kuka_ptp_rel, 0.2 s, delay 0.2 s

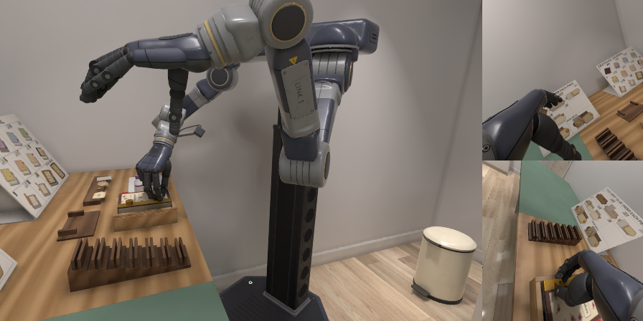R joints 55 52 -99 115 32 -67 35, 430 -85 82, 0 1 -100, 89 46 0, 9, tips 15 34 124, 24 58 125, 6 58 125, -10 43 56, -22 42 51. L joints 19 56 -2 83 57 -93 -22, 599 177 338, 20 -45 -87, -73 52 -44, 96, tips 15 12 123, 21 -106 124, 4 -106 125, -13 -107 122, -28 -104 102. Torso joints 594. Base. Camera 781 568 371, -69 -67 -25, -70 71 2

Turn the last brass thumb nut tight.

R: PTP_REL {A1 -14.64, A2 -4.33, A3 9.19, A4 -5.16, A5 -9.35, A6 -17.81, A7 18.91}
R: GRIP(0.0)
